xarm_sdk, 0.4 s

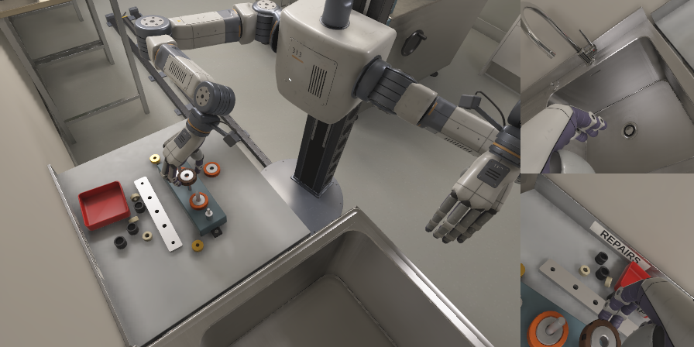R 563 -40 953, 0 0 -100, 98 -22 0, 43, tips 15 17 124, 23 75 125, 6 75 125, -10 42 58, -21 40 52. L 323 480 1110, 0 0 -100, -100 0 0, 96, tips 15 12 123, 21 -106 124, 4 -106 125, -13 -107 122, -28 -104 102. Base. Camera 833 411 1673, -46 -36 -81, -67 74 5
right.set_servo_cartesian([562.8, -40.5, 953.5, -180.0, -0.1, 77.4])
right.set_gripper_position(377)
right.move_thumb(15.0, 17.4, 124.2)
right.move_index(23.4, 74.9, 125.5)
right.move_middle(6.1, 75.0, 125.4)
right.move_ring(-9.9, 41.6, 57.8)
right.move_little(-21.3, 40.0, 52.4)
left.set_servo_cartesian([323.3, 480.4, 1110.2, -180.0, 0.0, -90.0])
left.set_gripper_position(850)
left.move_thumb(15.0, 12.0, 123.1)
left.move_index(21.1, -105.7, 124.2)
left.move_middle(4.0, -106.2, 125.3)
left.move_ring(-12.6, -106.9, 121.5)
left.move_little(-28.2, -104.4, 102.2)
base.move(0.0, 0.0, 0.0)

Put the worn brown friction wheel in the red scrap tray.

right.set_servo_cartesian([600.2, -70.3, 985.8, -179.9, 0.0, 85.3])
right.set_gripper_position(246)
right.move_thumb(15.0, 32.4, 122.2)
right.move_index(22.6, 67.4, 124.4)
right.move_middle(6.0, 67.2, 123.5)
right.move_ring(-9.9, 42.2, 56.5)
right.move_little(-21.5, 41.6, 50.9)
left.set_servo_cartesian([323.1, 480.4, 1110.2, -180.0, 0.0, -90.0])
base.move(0.0, 0.1, 0.0)
